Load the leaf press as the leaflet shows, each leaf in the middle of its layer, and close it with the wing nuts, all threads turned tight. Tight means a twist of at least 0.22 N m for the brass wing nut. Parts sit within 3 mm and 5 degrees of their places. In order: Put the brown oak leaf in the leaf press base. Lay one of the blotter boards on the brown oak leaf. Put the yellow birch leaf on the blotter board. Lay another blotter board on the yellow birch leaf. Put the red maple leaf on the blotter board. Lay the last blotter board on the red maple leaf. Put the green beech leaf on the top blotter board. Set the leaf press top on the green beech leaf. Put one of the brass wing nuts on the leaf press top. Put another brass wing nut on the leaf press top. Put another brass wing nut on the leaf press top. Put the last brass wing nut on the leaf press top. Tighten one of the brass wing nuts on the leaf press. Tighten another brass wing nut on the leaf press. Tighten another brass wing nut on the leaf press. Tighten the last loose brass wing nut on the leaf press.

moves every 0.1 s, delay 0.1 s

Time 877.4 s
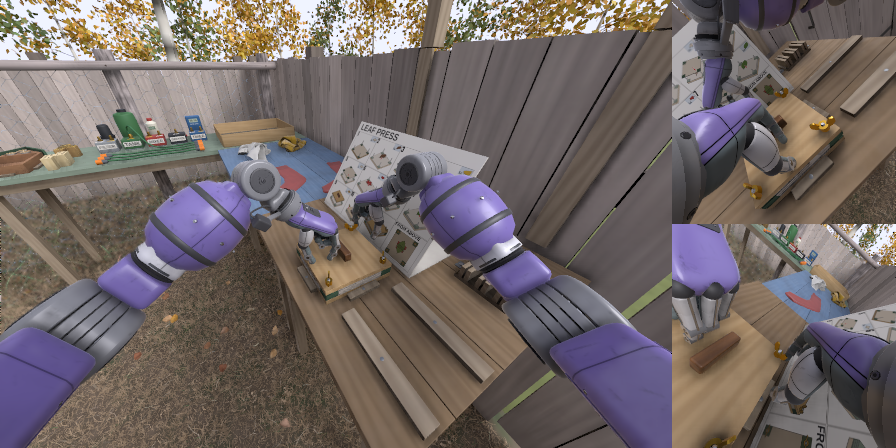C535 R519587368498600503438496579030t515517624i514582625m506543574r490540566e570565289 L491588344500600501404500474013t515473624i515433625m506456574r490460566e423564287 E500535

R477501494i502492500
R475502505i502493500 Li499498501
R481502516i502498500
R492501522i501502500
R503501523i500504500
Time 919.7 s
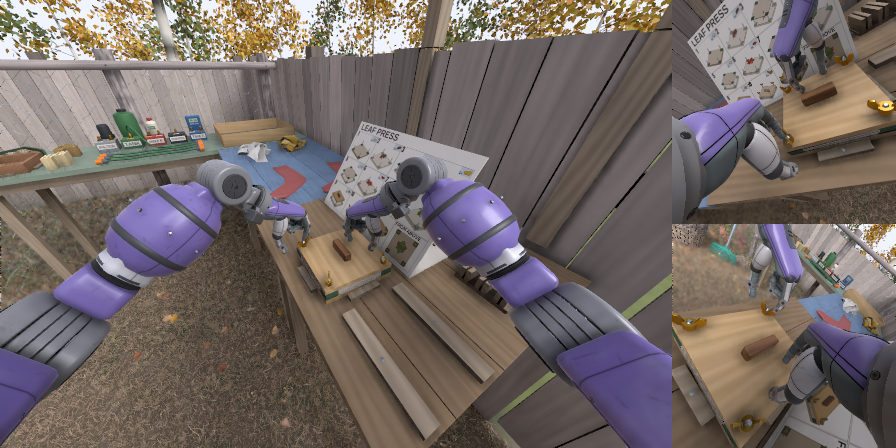C535 R515588358499600501418499557028t516517624i515576625m506543574r490540566e572566288 L475587356502600502430503429028t515482625i515422625m506456574r490460566e414564283 E500535

L506500497
Ri500499500
Rt498501500 L502500499
hold
hold
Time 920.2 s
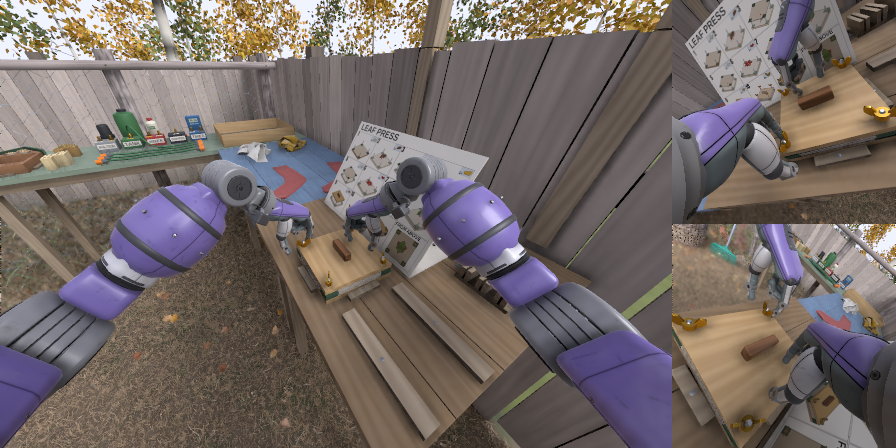C535 R515588358499600501418499557028t516517624i515576625m506543574r490540566e572566288 L477587356502600503430503429027t515482625i514423625m506456574r490460566e415564283 E500535

L503500497i501501501
Rt498502500 L505500494
L504500492i502502500
L502500492
L501500494i501503499
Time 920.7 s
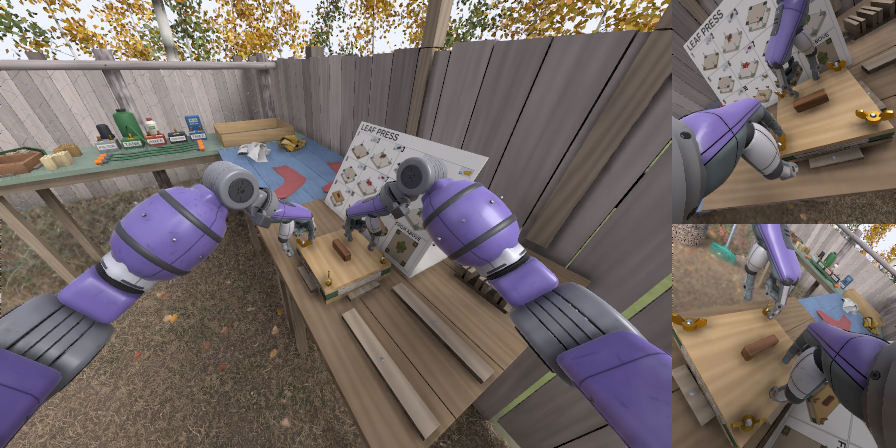C535 R515588358499600500418499557027t515518624i515576625m506543574r490540566e572566288 L478587353502600503430503429028t515482625i515422626m506456574r490460566e415565282 E500535

Li501504500
Li500504500
hold
Li500504499
L498500497
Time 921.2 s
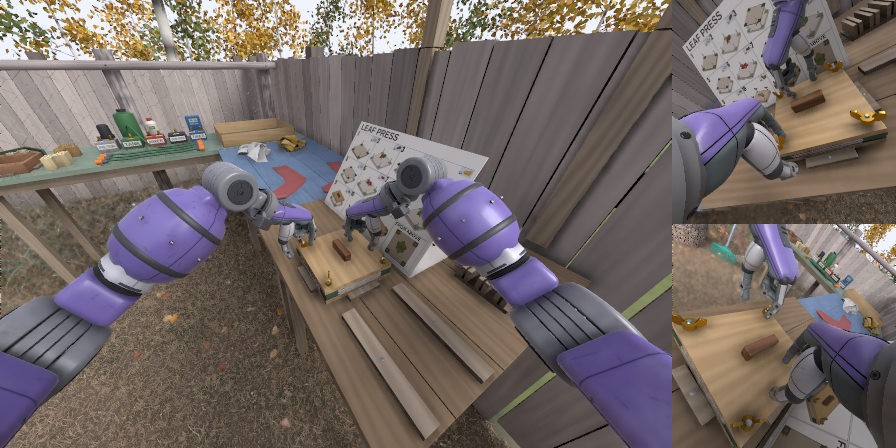C535 R515588358499600500418499557027t515518624i515576625m506543574r490540566e572566288 L478587352502600502430503429028t515482625i515422626m506456574r490460566e414565282 E500535

L496500494i500505499
L495500493i501505499
L494500494
Rt499500500 L495500496
Li500504500
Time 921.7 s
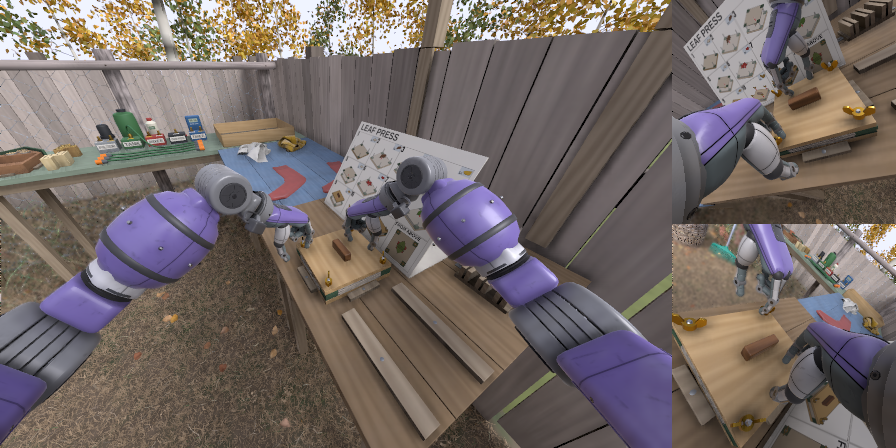C535 R515588358499600501418499557027t515518624i515576625m506543574r490540566e572566288 L476587349502600503430503429027t515482625i516424625m506456574r490460566e412566280 E500535

hold
hold
L496500500
L492501499
L491501500i499504500
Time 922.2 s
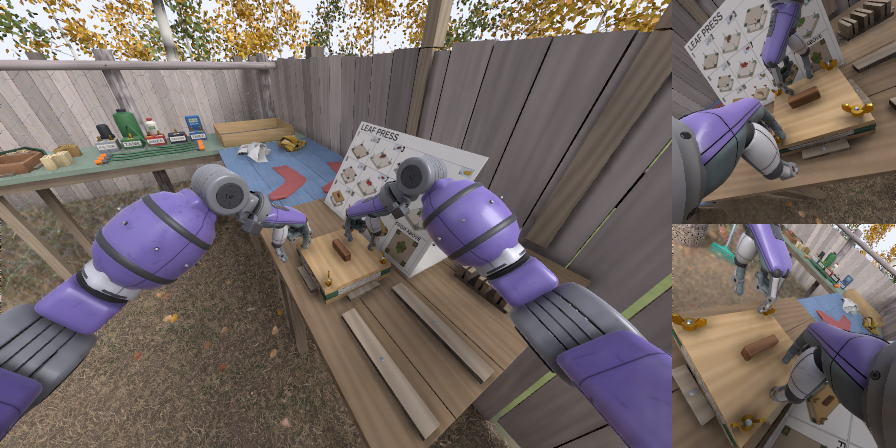C535 R515588358499600501418499557027t515518624i515576625m506543574r490540566e572566288 L476587349502600502430503429027t515482625i516424625m506456574r490460566e411566280 E500535

L491500502
L493500502
hold
hold
hold
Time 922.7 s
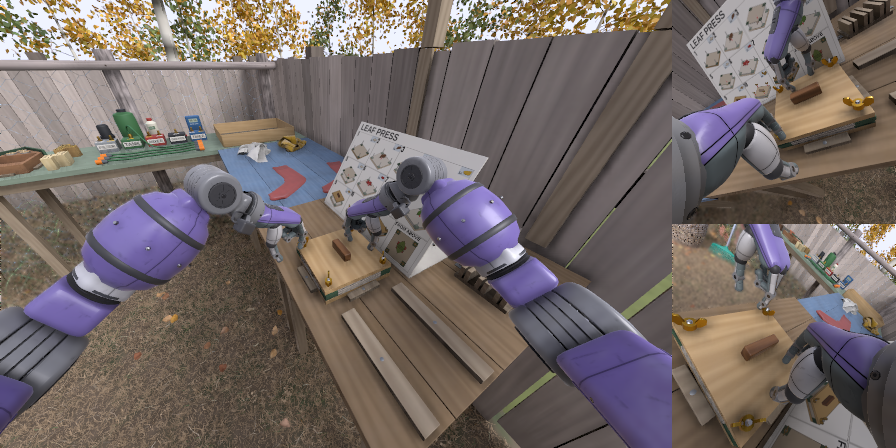C535 R515588358499600501418499557027t515518624i515576625m506543574r490540566e572566288 L473587349502600502429503429027t515482625i515424626m506456574r490460566e409566279 E500535

L496501504
Rt499499500 L494501507i499503499
L494501509
L494501510
Rt500499500 Li498500500
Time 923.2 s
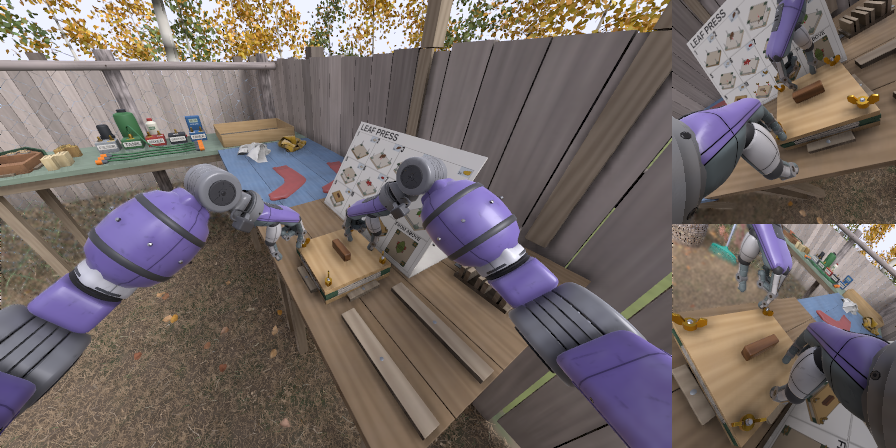C535 R515588359499600501418499557026t515518624i515576625m506543574r490540566e572566288 L472587351503600502429503430025t515482625i516428625m506456574r490460566e410565279 E500535

Li497498500
Rt500498500 Li497496500
Li497495500
Li496495500
Rt500498501 L495501505i496494500
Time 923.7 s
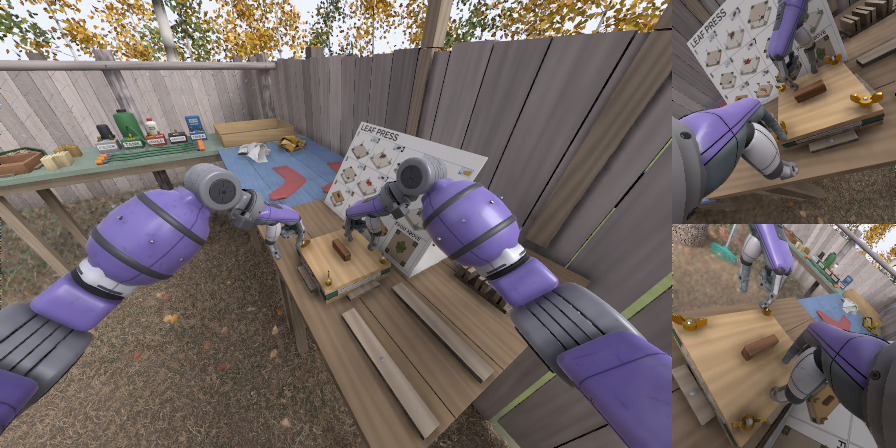C535 R515588359499600501418499557027t515518624i515576625m506543574r490540566e572566288 L472587352503600502429503430025t515482625i516428625m506456574r490460566e410565280 E500535

L494501506i496494500
L494501508i495493501
L494501509
Li495492500
Rt501498500 L495501508i495490500
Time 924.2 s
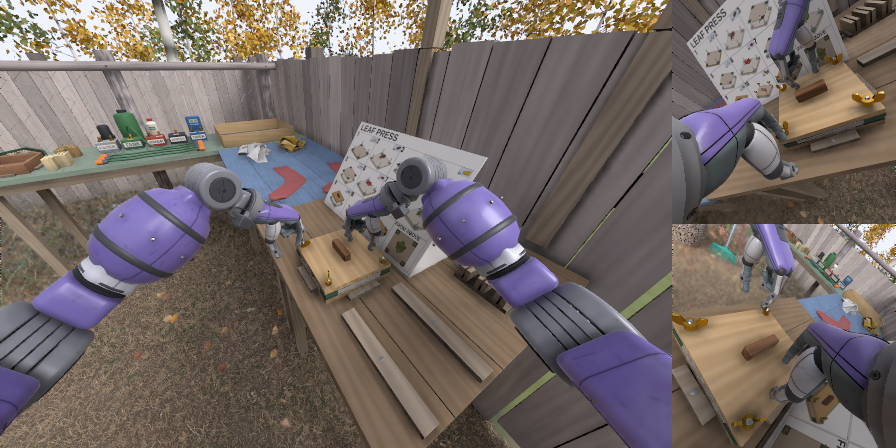C535 R515588359499600501418499557027t514518625i515576625m506543574r490540566e572566288 L471587353503600502428503431025t515482625i516428626m506456574r490460566e411565280 E500535

L495501507
Li494489500
Li494488499
L496501502i493487499
Rt501499499 L498500495
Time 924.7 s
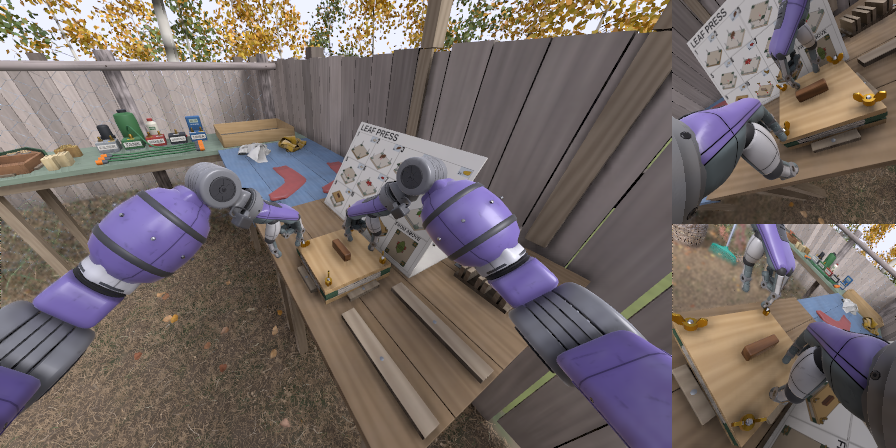C535 R515588359499600501418499557028t515517625i515576625m506543574r490540566e572566288 L471587353503600502428503431025t515482625i516427625m506456574r490460566e411565280 E500535

L500498492i494488499
L502497492i496491499e494498497
Rt500502500i500501500 L503492494
Rt500502500 L502485497i498499500
L504482496i501506501
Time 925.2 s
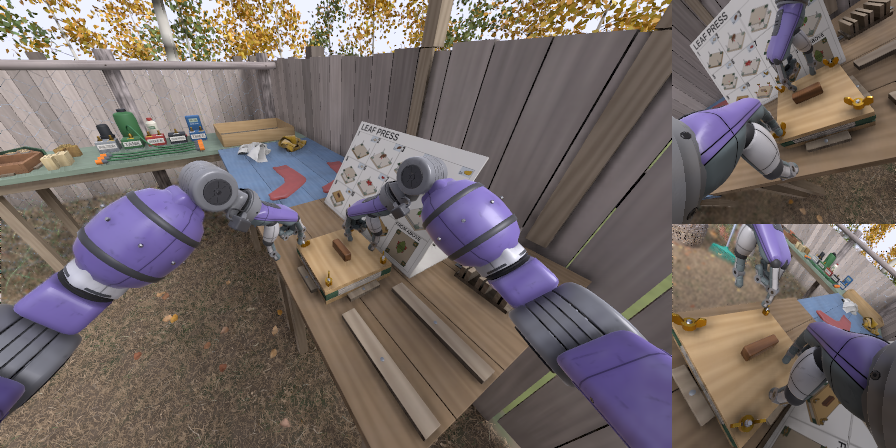C535 R515588358499600501418499557029t515516624i515576625m506543574r490540566e572566288 L471585349502600503430503429032t515482625i512414625m506456574r490460566e408564278 E500535

L508484491i502509501
L516489484i502508500
Rt500502500 L524495476
Rt500502501 L530500470i501502500
L532501468
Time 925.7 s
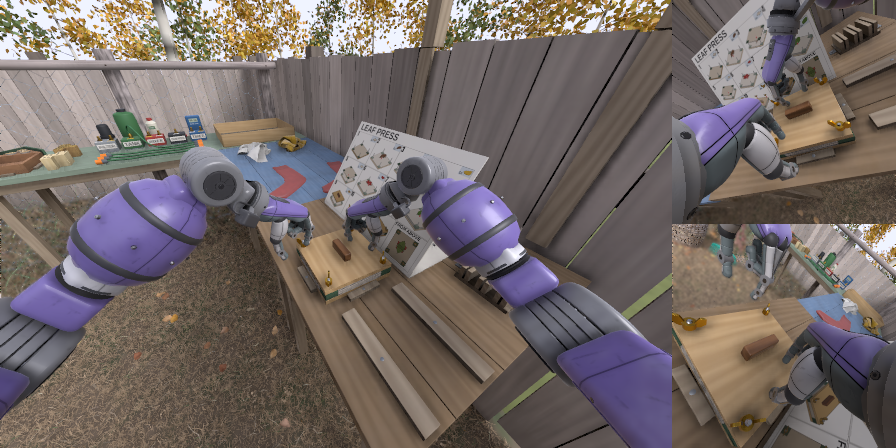C535 R515588358499600501418499557028t515516624i515576625m506543574r490540566e572566288 L478579342502600503430504429027t515483625i514423625m506456574r490460566e409563280 E500535

L529500471
Rt499502500 L526500474
L520501480
L515501485
L509500492
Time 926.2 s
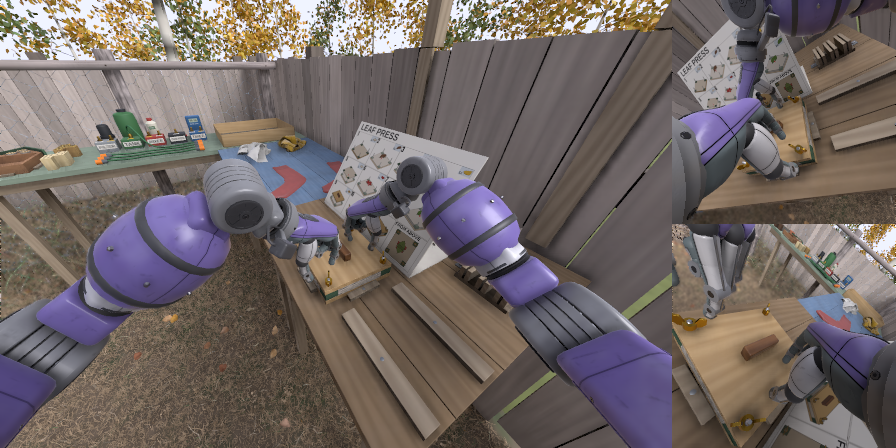C535 R515588358499600501418499557028t515517625i515576625m506543574r490540566e572566288 L493579327502600503430504429027t515482625i515424626m506456574r490460566e414566281 E500535

L503500497
Rt499502499
hold
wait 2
L503505491
L505511482
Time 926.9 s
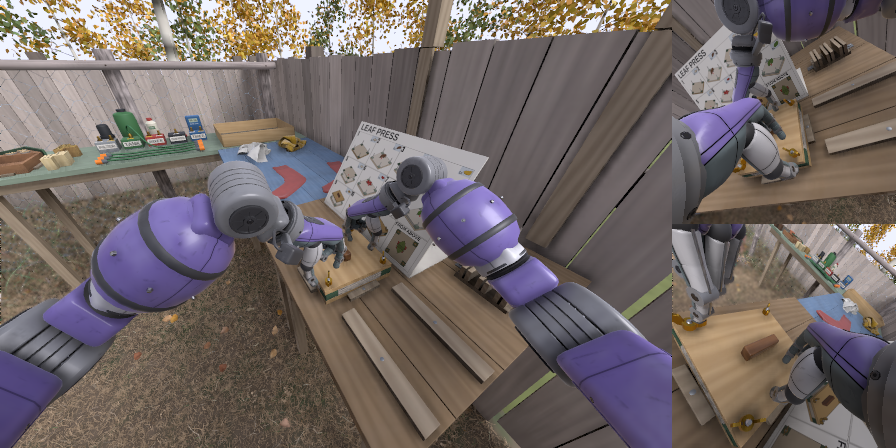C535 R515588358499600501418499557027t515518624i515576625m506543574r490540566e572566288 L495579325502600502430503429027t515482625i515424626m506456574r490460566e415567282 E500535

L503517485
Ri500499500 L499518495
L493513493
Rt500501501 L486506489
L479500495
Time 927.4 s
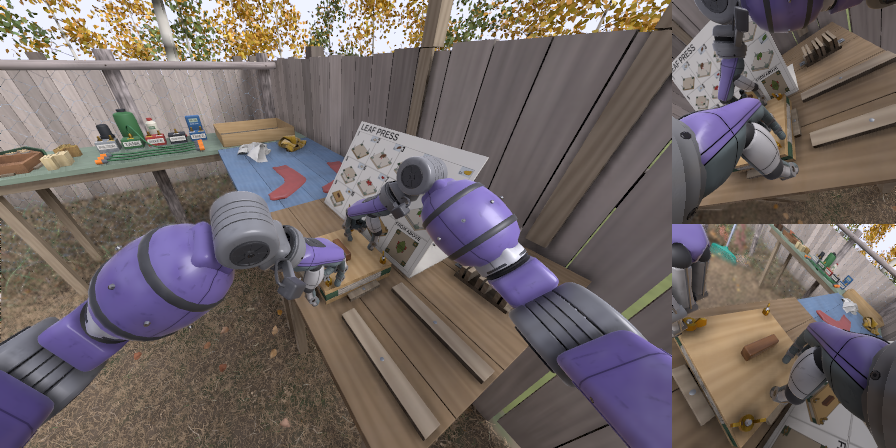C535 R515588358499600501418499557027t515518624i515576625m506543574r490540566e572566288 L495586319502600502430503429027t515482625i515424626m506456574r490460566e413571277 E500535

L478500504
L483500515
Rt500499500 L490500522
L501500523
Rt501499500 L512500520i498498500
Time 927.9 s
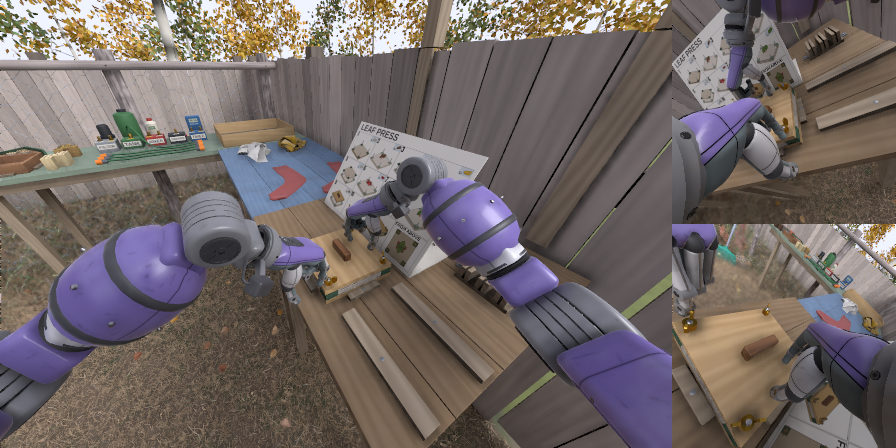C535 R515588359499600501418499557026t515519625i515576625m506543574r490540566e572566288 L486586322503600502429503429026t515482625i516426626m506456574r490460566e407570274 E500535

L520501511i498496500e517498514
Rt501499500 L524501500i498495500
L520500488i499495500
L512500480i500496500
L500500478i501498500
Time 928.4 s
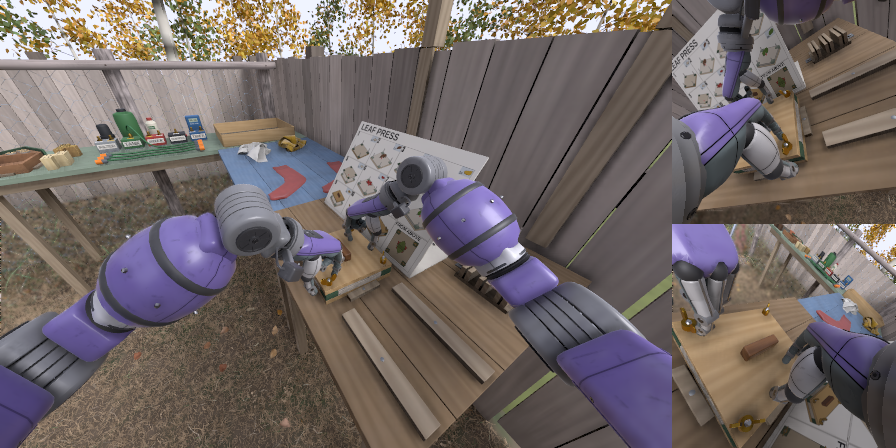C535 R515588358499600501418499557027t515518625i515576625m506543574r490540566e572566288 L495586325502600502430503429027t515482625i513423625m506456574r490460566e414570279 E500535

Rt500499499 L490501479
L482500488i502504500
L478500498i502506500
L480500510i501507500
Rt500499501i500501500 L486500518i500508500
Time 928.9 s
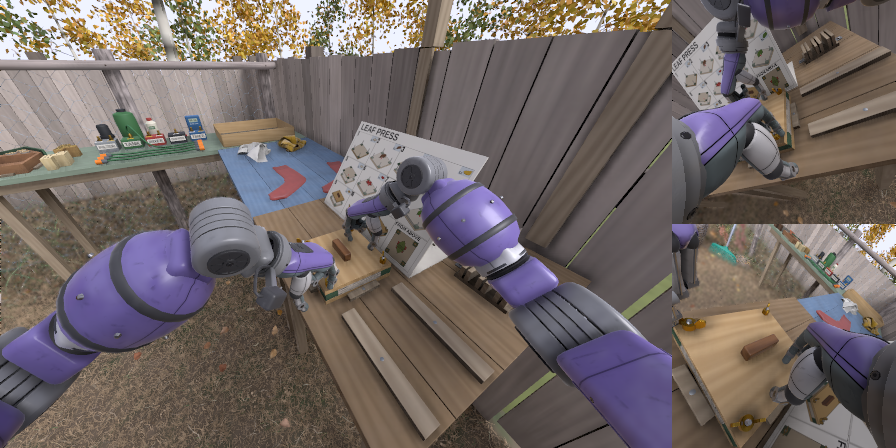C535 R515588358499600501418499557027t515517624i515576625m506543574r490540566e572566288 L489586317503600503430504429030t515482625i516418626m506456574r490460566e407570274 E500535

Rt500500501 L496500523i499506499
L507500523
L517501516
L522501506i498495501
Ri500499500 L522501493i499493501
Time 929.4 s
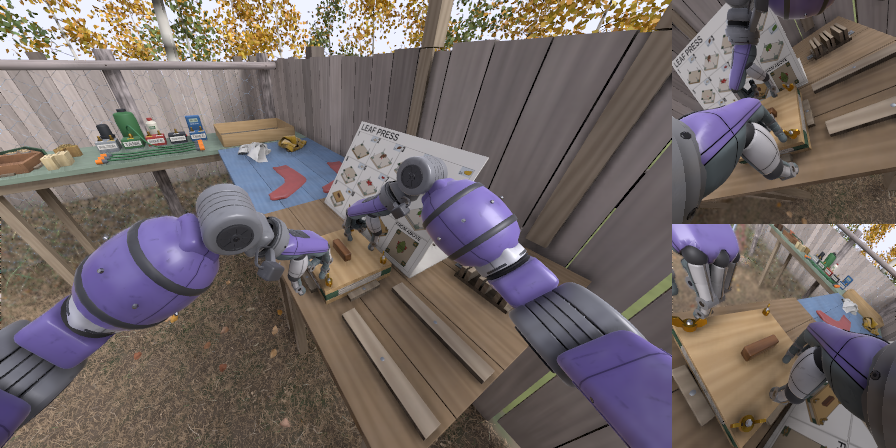C535 R515588359499600501418499557028t515517624i515577625m506543574r490540566e572566288 L488586326503600502429503429024t515482625i516431624m506456574r490460566e410569277 E500535

L517501484i499493501
L507501478
L496500477i501499500
L485500484
L478500493i501504500
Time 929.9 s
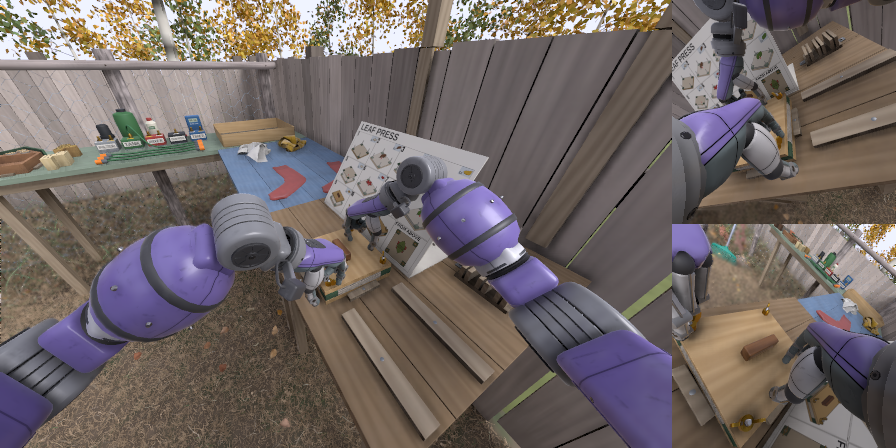C535 R515588358499600501418499557027t515517625i515576625m506543574r490540566e572566288 L495587319503600503430504429029t515482625i514419625m506456574r490460566e413571277 E500535

L478500505i501505500
L482501515i500506500
L492501521i500506500
L502500524
L513500519i499500500
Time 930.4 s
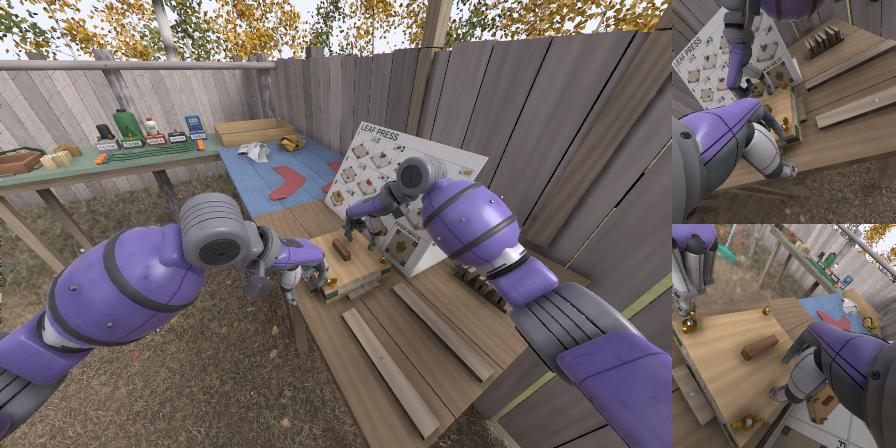C535 R515588359499600501418499557027t515518625i515576625m506543574r490540566e572566288 L486587322503600502429503429026t515483625i516426625m506456574r490460566e406570274 E500535

L521501511i498497500
L522501499i498494500
L520500488i499494500
Rt500501500 L511500480i500495500
L502500477i501497500e493500495
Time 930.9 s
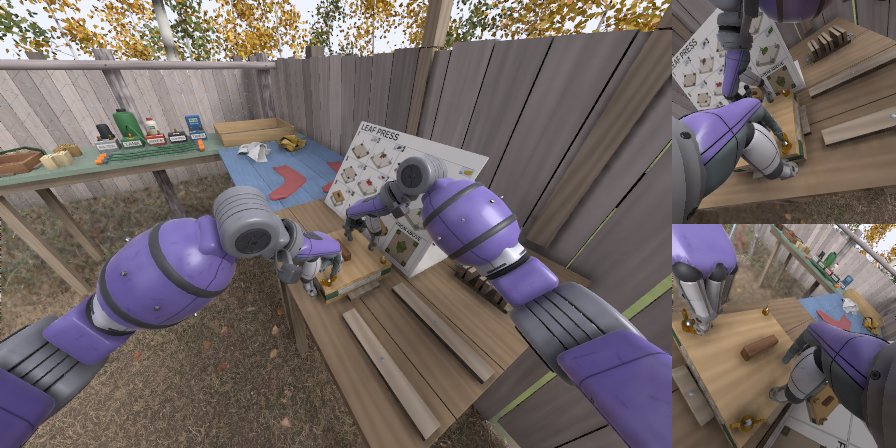C535 R515588358500600501418499557028t515517625i515576625m506543574r490540566e572566288 L494587325502600502430503429026t515482625i514425625m506456574r490460566e414571278 E500535

L490500481
L481500488i501503500
L478501500i501505500
L480501511i501506500
Rt500500499 L488500519i500507500
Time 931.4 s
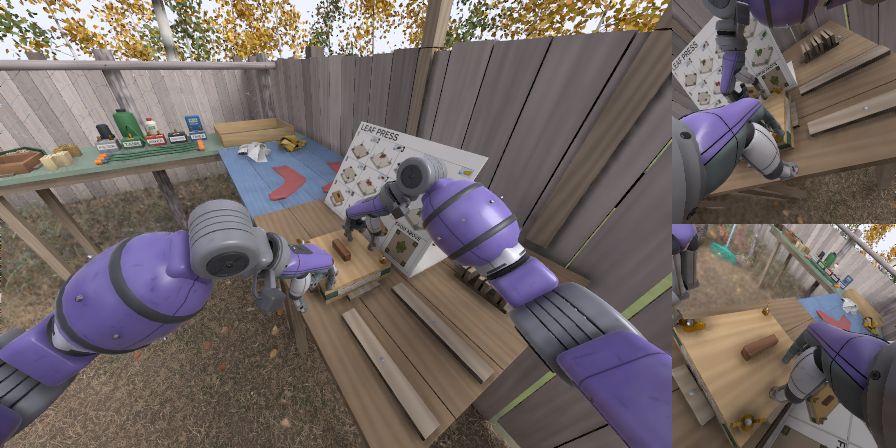C535 R515588358499600501418499557027t515518625i515576625m506543574r490540566e572566288 L490587317503600503430504429030t515482625i515418625m506456574r490460566e407570274 E500535

L496500523i499505500
L508500522i499502500
L517501516i499498500
Rt500500501i500501500 L522501504i499495500
L523501493i499493501
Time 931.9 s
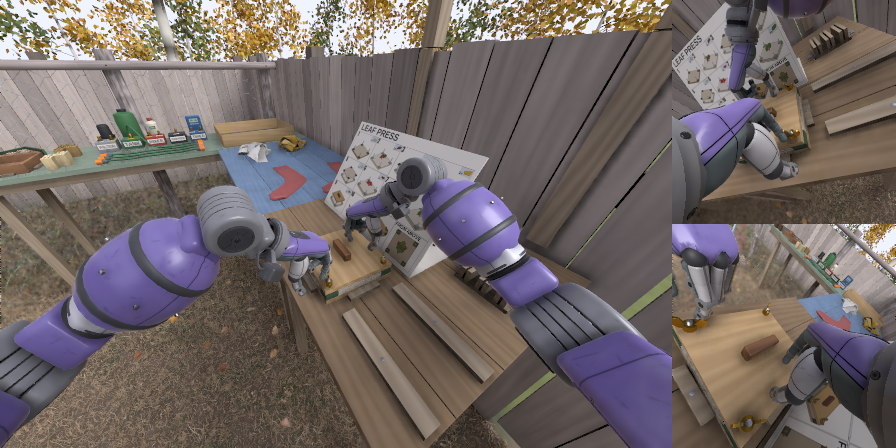C535 R515588359499600501418499557027t515518624i515575625m506543574r490540566e572566288 L489587327502600502430503429024t515482625i516431625m506456574r490460566e410569277 E500535

L516500483i499494501
L507500478i500496500
L497501481
L490501489
L488500495i501504500
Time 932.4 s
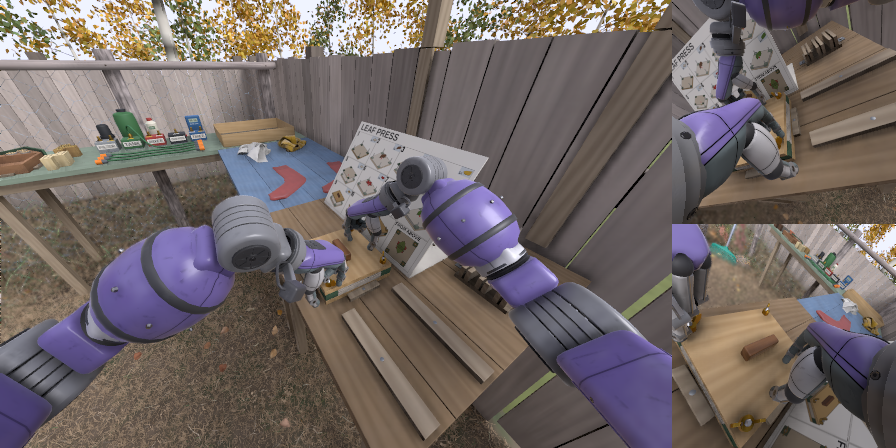C535 R515588358499600501418499557026t515518624i515576625m506543574r490540566e572566288 L495587319502600503430504429029t515482625i514419625m506456574r490460566e413571277 E500535

Rt499498500 L490500499i501505500
L494500501
Li500507500
Li499507499
Li499507499
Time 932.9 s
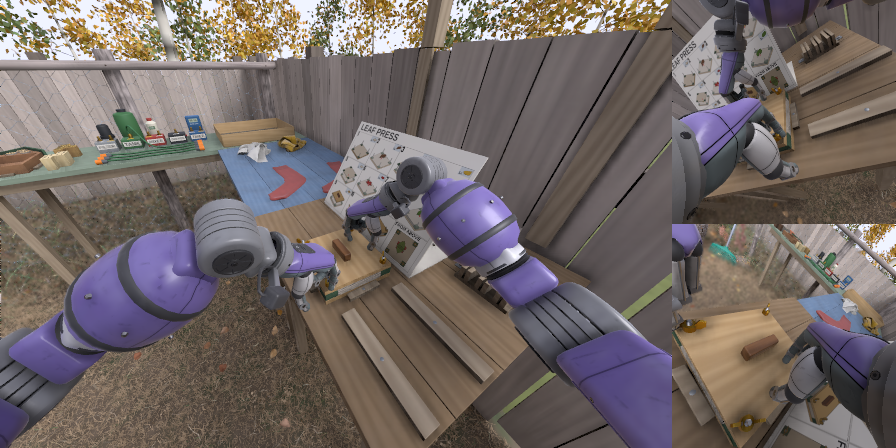C535 R515588358499600501418499557027t515518624i515576625m506543574r490540566e572566288 L491587318503600502429504429029t515482625i516420626m506456574r490460566e409571275 E500535

Li499507499
Rt499498500 L498500501i500507499
L497500502i500507499
Rt499497500 L493500503i500508499
L491500504
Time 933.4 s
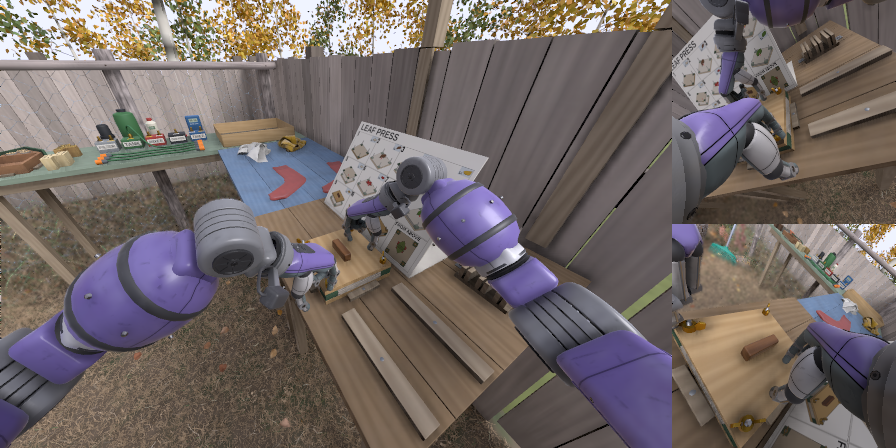C535 R515588358499600501418499557027t515518624i515576625m506543574r490540566e572566288 L491587318503600502429504429028t515482625i515422625m506456574r490460566e409571275 E500535

L490500506
L492500506
Li498508499
hold
hold
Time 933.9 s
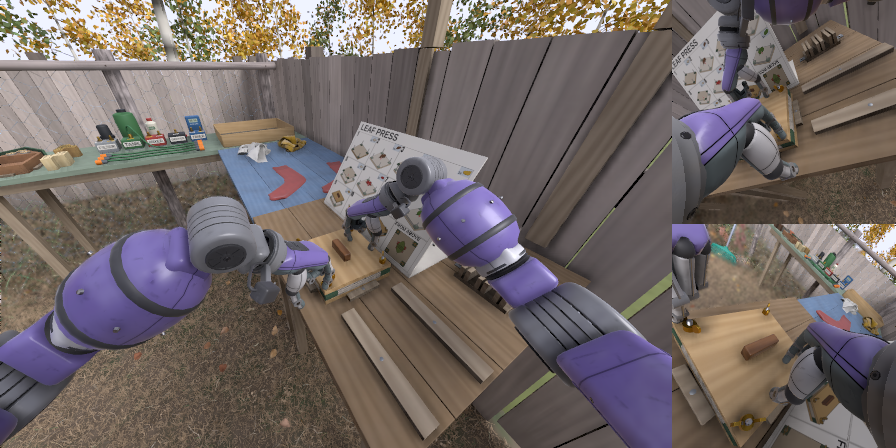C535 R515588359499600501418499557028t515517624i515576625m506543574r490540566e572566288 L489587319503600502429504430027t515483625i516424625m506456574r490460566e407570274 E500535

Rt500499501
L495500504
L494501505i498505500
L493501507i497504500
L493501509
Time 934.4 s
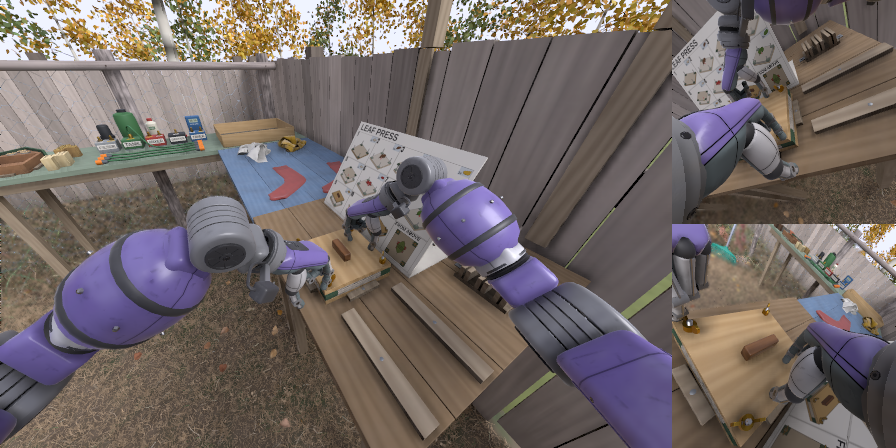C535 R515588359499600501418499557027t515517625i515576625m506543574r490540566e571566288 L488587319503600502428504430026t515482625i516426625m506456574r490460566e407570274 E500535

L493501510i497503499
hold
Rt500499499 Li496500499
Li495499499
Li495498499
Rt501495500i500503500 L493501506t500502500i494496499
Rt501493500i500504500 L496500500t500504500i493492500
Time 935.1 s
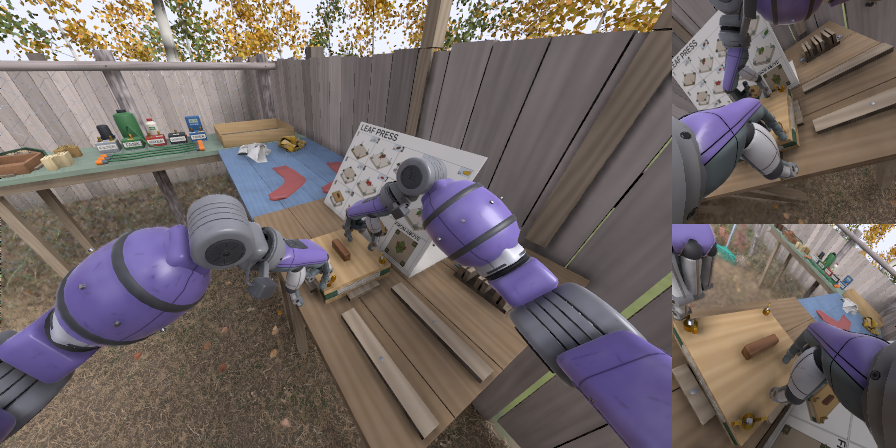C535 R515588359499600501418499557027t515517624i515576625m506543574r490540566e571566288 L488587321503600502428504431025t515482625i517428625m506456574r490460566e407570274 E500535

L500499495t500504500i493491500
Rt500495500 L503497494i494492499
R500498500 L505494495i496494499
R500486500 L504489497i499498500
R502473500t500502500 L502483499i501502500
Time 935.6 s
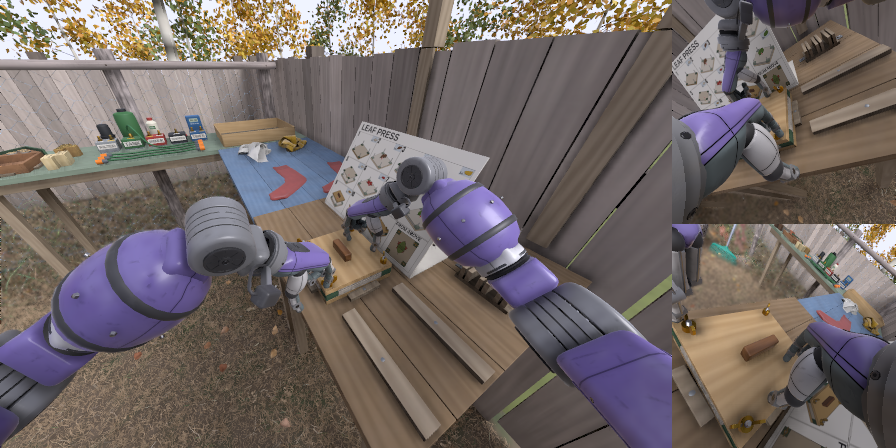C535 R515588358499600501418499557036t515510624i515580625m506543574r490540566e572566288 L489586317502600502429503429034t515486625i513417625m506456574r490460566e408570274 E500535

R506463497 L500474499i502503500
R513460495t500503500 L498466498
R525462491 L495460497
R535469487 L493460496
R541473484 L493463495
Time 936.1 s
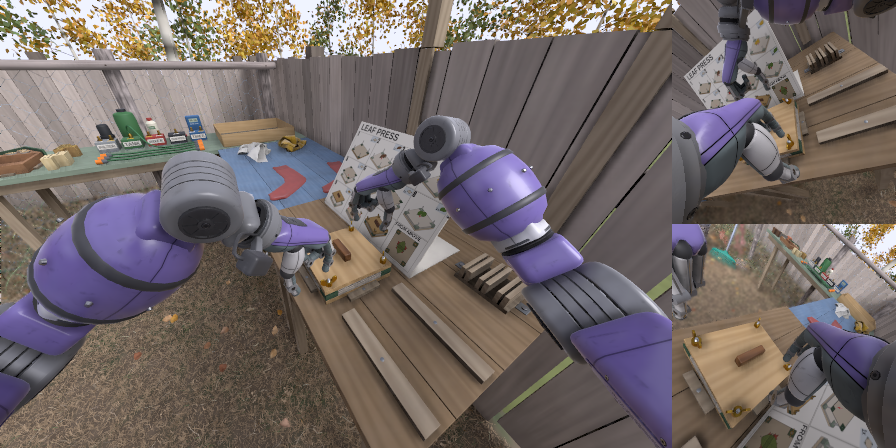C535 R521570356499600501418499557034t515513624i515580625m506543574r490540566e576558290 L489571316503600503430504429034t515487625i515419625m506456574r490460566e409563280 E500535

R542476484 L494471496
R538480486 L496484498
R531484489
R516492494 L500500500
hold
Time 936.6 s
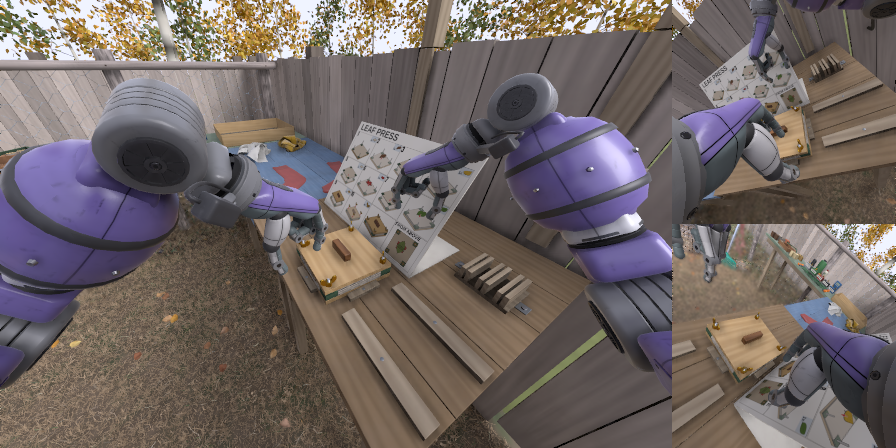C535 R541558349499600501418499557034t515513624i515580625m506543574r490540566e588554285 L486559315502600502430504429034t515487625i515419625m506456574r490460566e409556283 E500535

R500500500
hold
hold
hold
R500501500
R500501499
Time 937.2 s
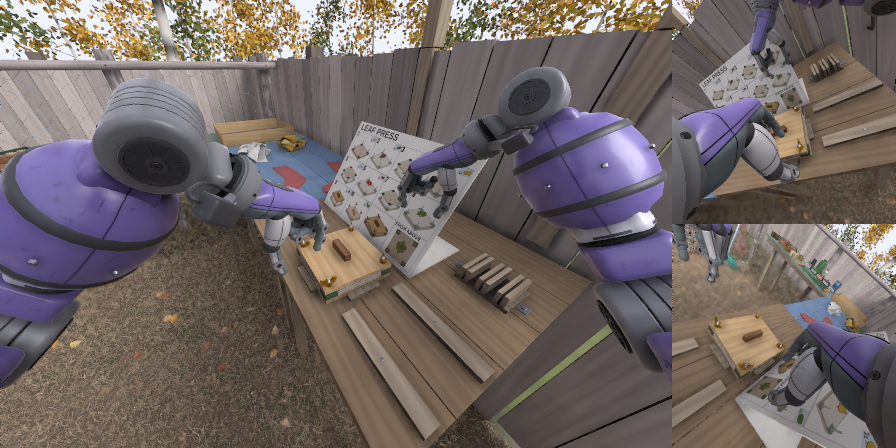C535 R542557348499600501418499557034t515513624i515580625m506543574r490540566e589554284 L486559315502600502430503429034t515487625i515419625m506456574r490460566e409556283 E500535

hold
hold
hold
hold
hold
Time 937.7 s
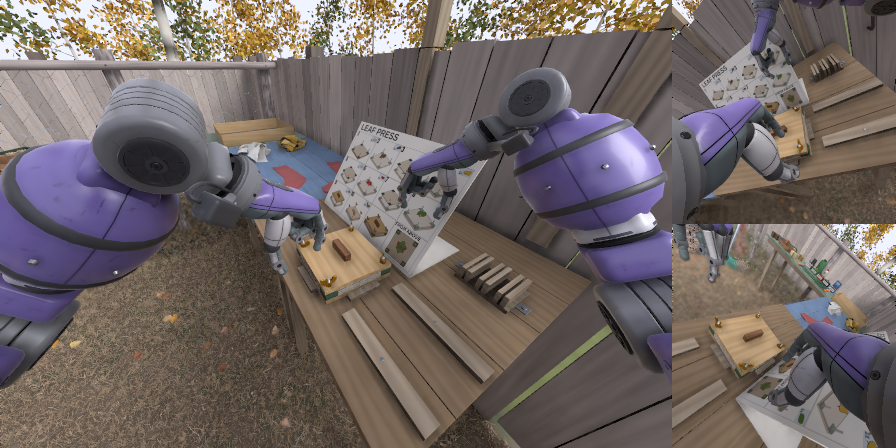C535 R542557348499600501418499557034t515513624i515580625m506543574r490540566e589554284 L486559315502600502430503429034t515487625i515419625m506456574r490460566e409556283 E500535

hold
hold
hold
hold
hold
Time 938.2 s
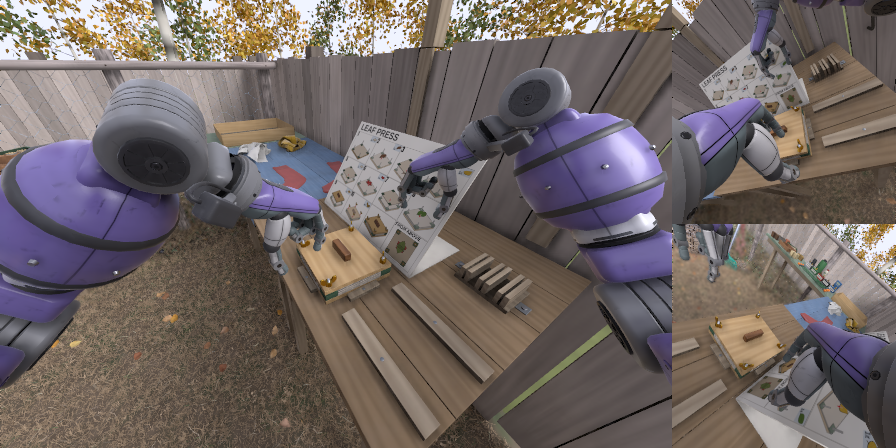C535 R542557348499600501418499557034t515513624i515580625m506543574r490540566e589554284 L486559315502600502430503429034t515487625i515419625m506456574r490460566e409556283 E500535

done
